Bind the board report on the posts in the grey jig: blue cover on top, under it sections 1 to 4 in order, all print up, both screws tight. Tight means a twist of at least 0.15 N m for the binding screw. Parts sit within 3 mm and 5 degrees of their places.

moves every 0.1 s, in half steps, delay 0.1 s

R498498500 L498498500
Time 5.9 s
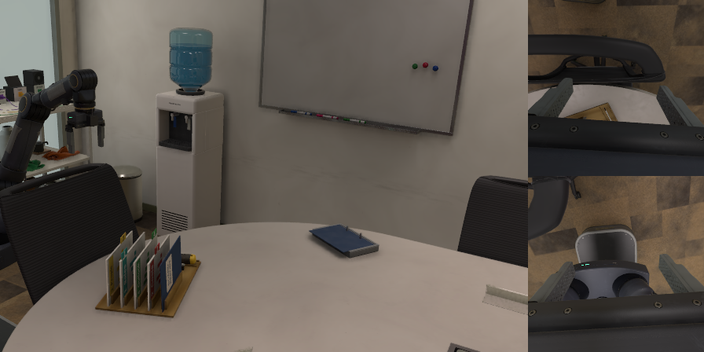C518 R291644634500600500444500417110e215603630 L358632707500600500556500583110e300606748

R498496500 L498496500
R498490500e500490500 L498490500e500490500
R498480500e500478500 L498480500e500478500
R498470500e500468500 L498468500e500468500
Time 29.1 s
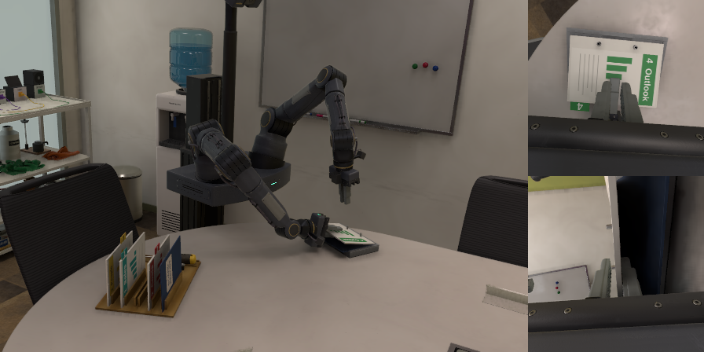C518 R579698714584523549480597488013e482624668 L581671715515598509552500415012e567573778

R459498479500498500500
R448498472
R446498472498498502500
R441498467498498502500e475472495
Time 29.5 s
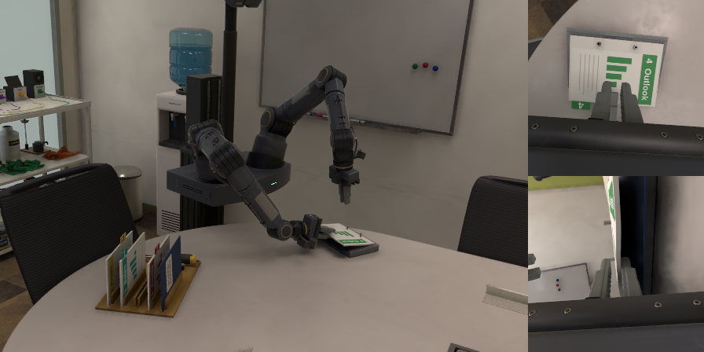C518 R571698709583523550480597488013e478622666 L581671715515598509552500415012e567573778

R438496465498498502500
R434492464496500503500
R432480462495502505500
R439446469490506510500
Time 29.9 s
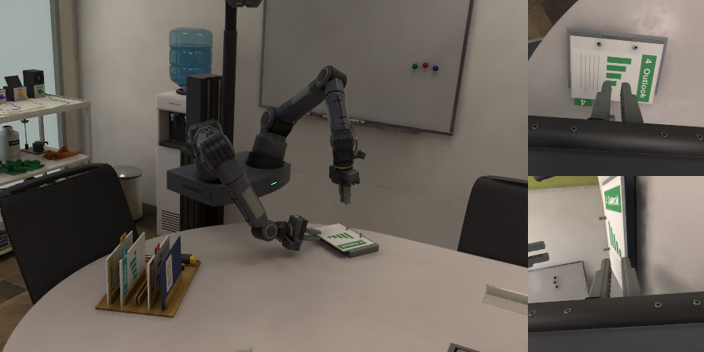C518 R559697702583526550478597486013e470615665 L581671715515598509552500415012e567573777

R446412476482510514500
R449392481479514516500
R448388482477514519500
R445388480477514519500
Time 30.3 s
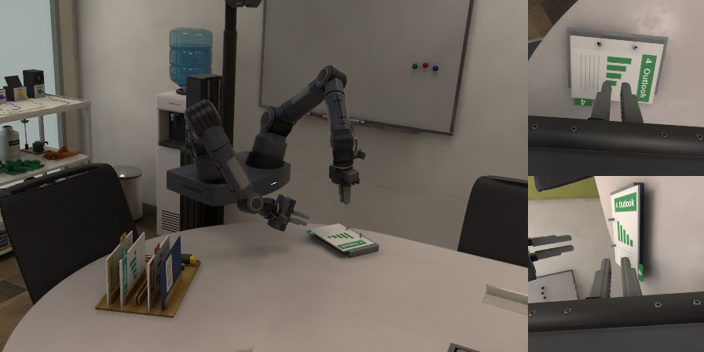C518 R545678695583541538466591476013e458591670 L581671715515598509552500415012e567573777

R443396479479514518500
R438408473481514518500
R433420468483512520500
R423436460488512521500
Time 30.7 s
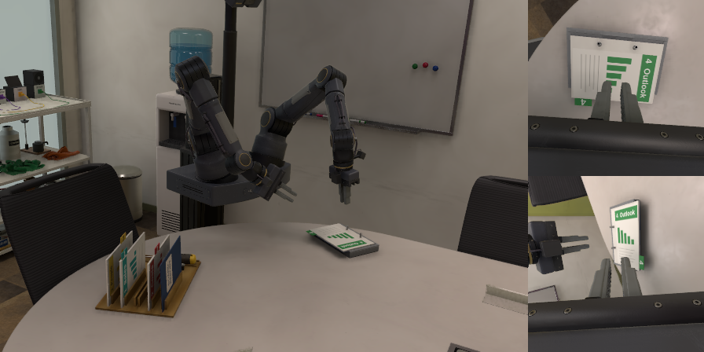C518 R532658690579557522451581468013e447561692 L581671716515598509552500415012e567573777

R417450453490514520500
R410468448492514522500
R405482443496512523500
R398496436499512525500
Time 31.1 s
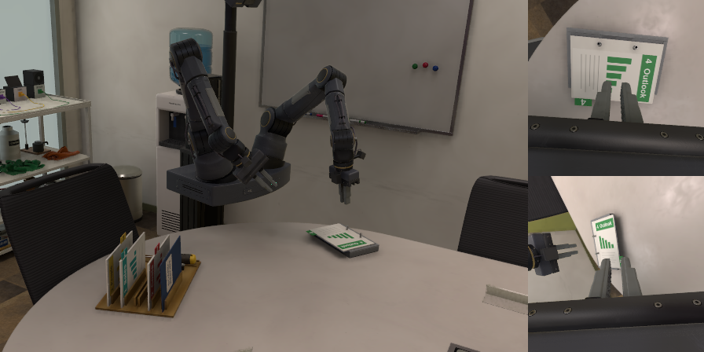C518 R513648679570570510435569468013e440549713 L581671716515598509552500415012e567573777

R391510432501514524500
R387516430501514524500
R387520430503514526500
R384520429503514526500
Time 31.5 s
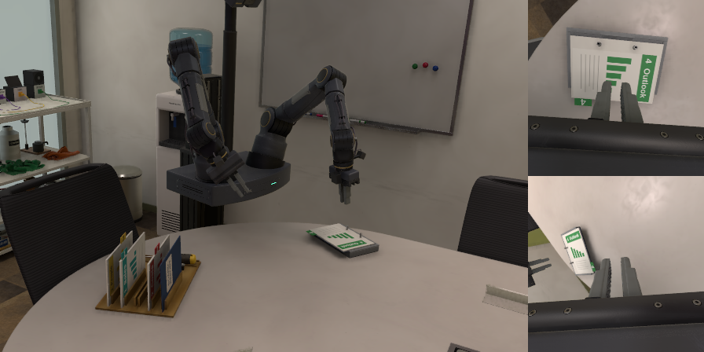C518 R490650664558582504421557476013e438548716 L581671715515598509552500415012e567573777

R382520429503514526500
R385520431503514524500
R382518429501514526500
R385518433501514526500
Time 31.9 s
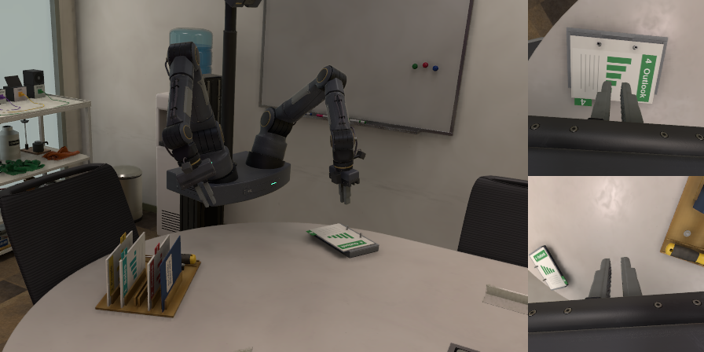C518 R465655649542591501410542486013e438551710 L581671715515598509552500415012e567573777

R385518431503514526500
R387516432503514524500
R387516432501514524500
R383516433501514526500
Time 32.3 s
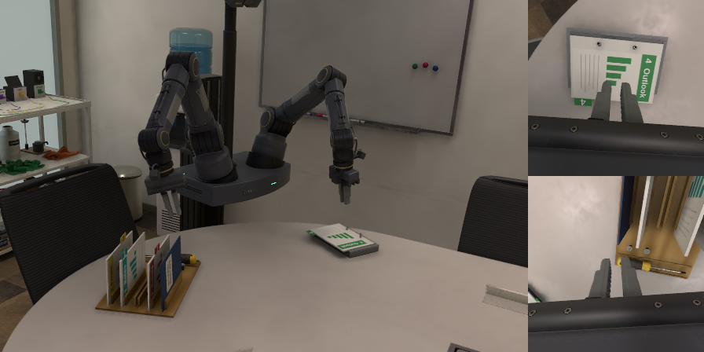C518 R440659634525597500403525497013e439557700 L581671715515598509552500415012e567573777

R385516431501514526500
R392514436503514524500
R403514443502512520500
R426510457499510516500
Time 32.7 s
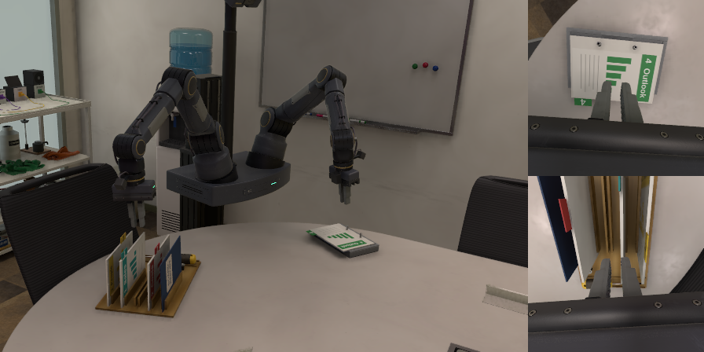C518 R419662621509600500401509506013e438568687 L581671715515598509552500415012e567573777

R450506473498506513500
R475500489
hold
hold
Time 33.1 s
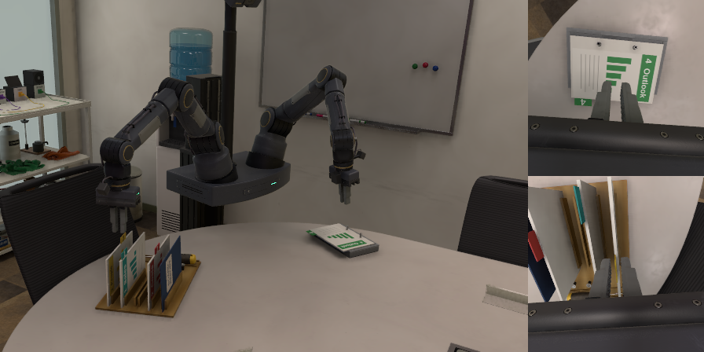C518 R407664614500600500401500511013e436576681 L581671715515598509552500415012e567573778

hold
R500516502500502500509
R500534502
R500544502
R500546502
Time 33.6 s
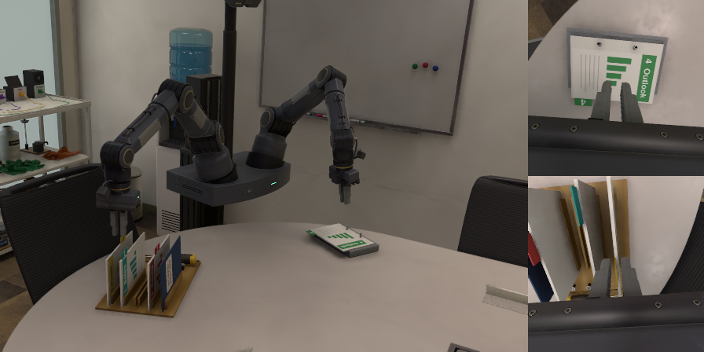C518 R407666614500600500401500512013e436578680 L581671715515598509552500415012e567573777

R499548504
R498548502
R500548502
R500546502
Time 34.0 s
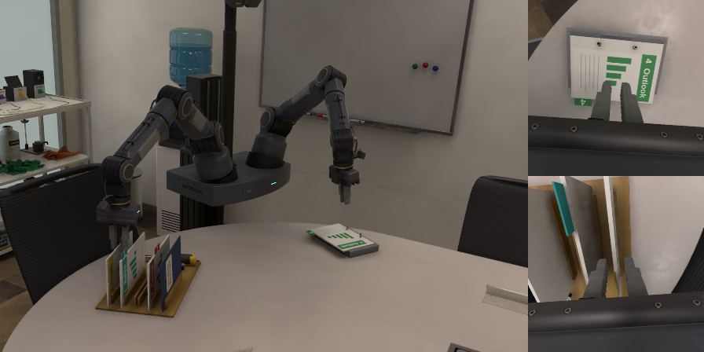C518 R407676613500600500401500512022e436582677 L581671715515598509552500415012e567573777

R500542502
R500536502
R500518502
hold
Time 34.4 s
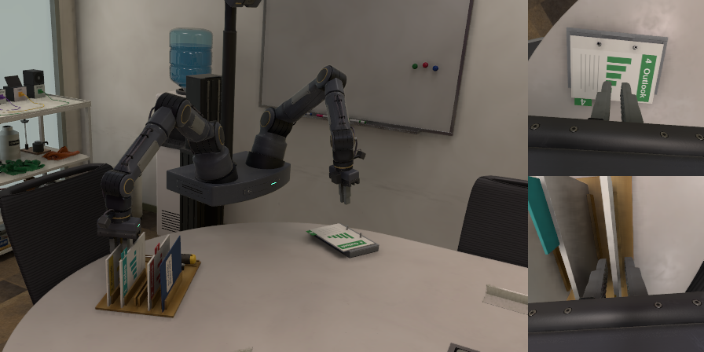C518 R407687613500600500401500512022e435587674 L581671715515598509552500415012e567573778

hold
R498498502
hold
R500498502500500500478
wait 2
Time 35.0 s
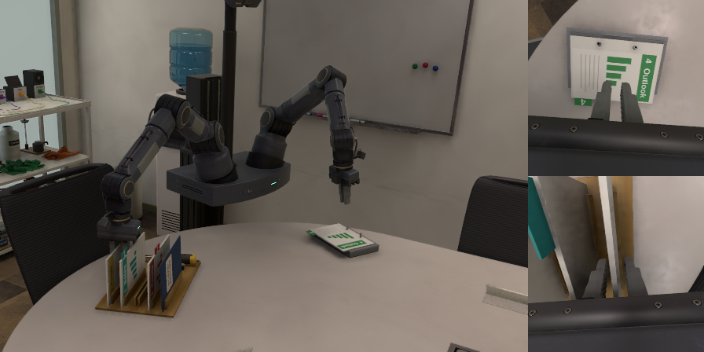C518 R407688613500600500401500512022e435588674 L581671715515598509552500415012e567573778

hold
hold
hold
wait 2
R499474504
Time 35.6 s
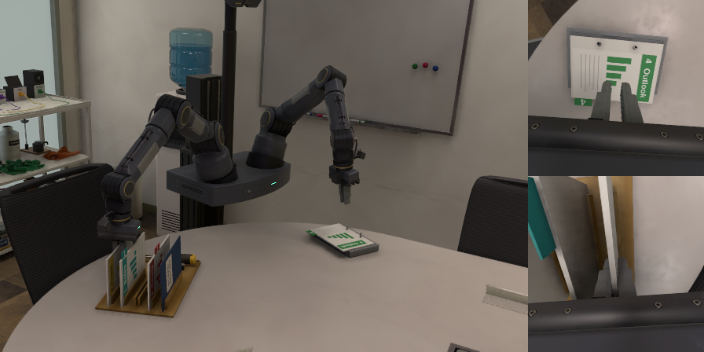C518 R407688613500600500401500512005e435588674 L581671715515598509552500415012e567573777

R499446504
R500416502
R500396502
R500380502
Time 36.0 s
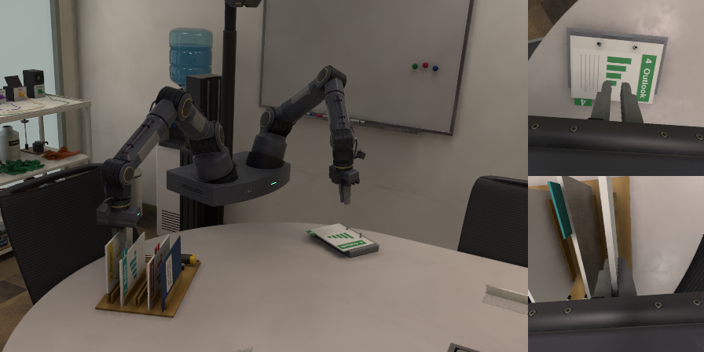C518 R407678613500600500401500512005e436582677 L581671715515598509552500415012e567573778

R501374504
R505376507499498496500
R519390513500496490500
R552428528499490472500
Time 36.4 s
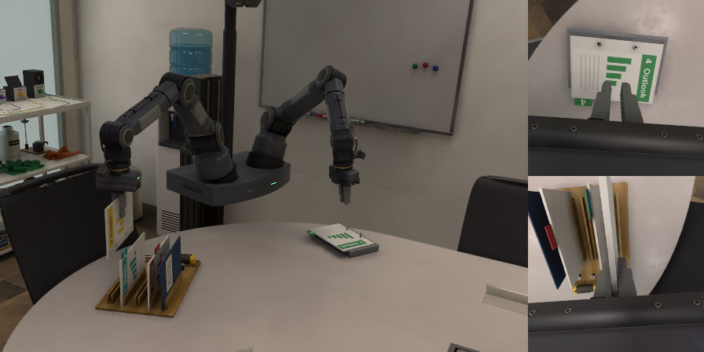C518 R408652614501600500401501511005e436572684 L581671715515598509552500415012e567573777

R588462546497484452500
R612488560496480440500
R625498565497478431500
R630502568496478429500
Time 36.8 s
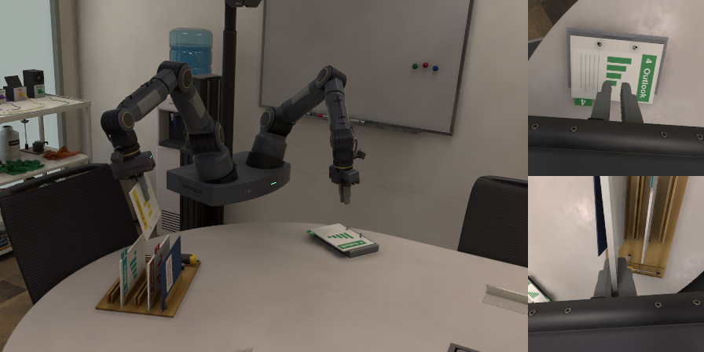C518 R427643623536593500407536498005e434564692 L581671715515598509552500415012e567573777

R630502568496478429500
R623502568498478437500
R620506570499480443500
R615512569501482453500
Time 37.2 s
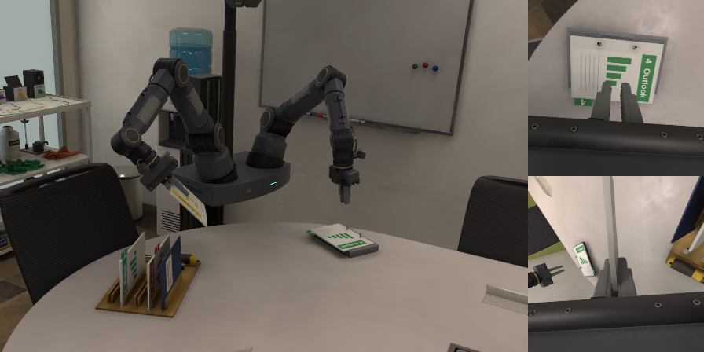C518 R451643636572570506432572486005e430562696 L581671715515598509552500415012e567573777

R613518570502484459500
R613526570502484467500
R609530568503486475500
R607534569505486485500
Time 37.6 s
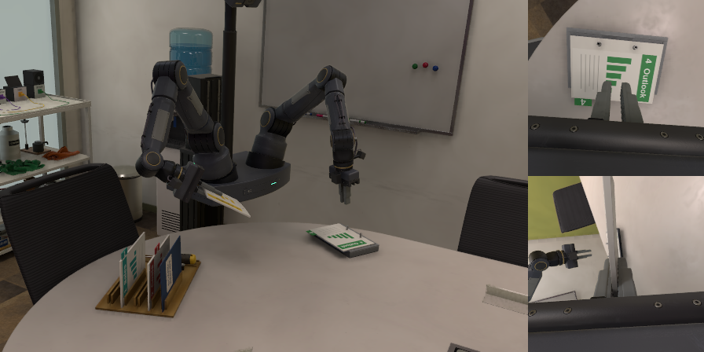C518 R478648651589543518461590479005e430564694 L581671715515598509552500415012e567573777

R605538569504488491500
R601542568505490495500
R603546568506490497500
R598544564504490499500
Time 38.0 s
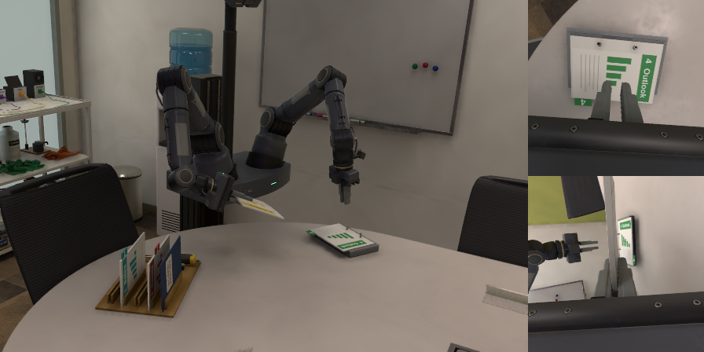C518 R501657665589536527469593480005e434568689 L581671715515598509552500415012e567573777

R601544568506490499500
R601544568506490499500
R600544564504490499500
R601544566504490499500
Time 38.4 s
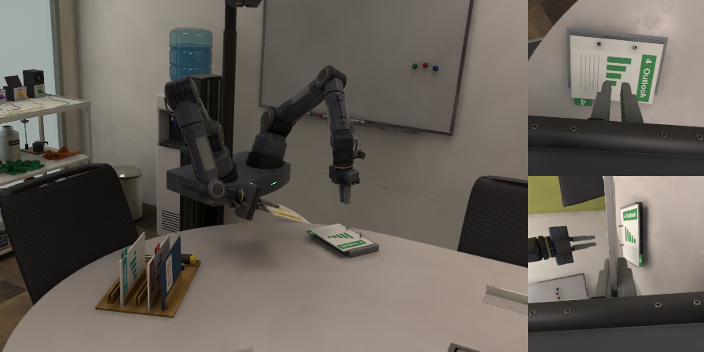C518 R520665677588534534471594481005e441575680 L581671715515598509552500415012e567573777

R601544566506490499500
R601544566506490499500
R600546564506490499500e577568469
R602546564504492499500e585568477
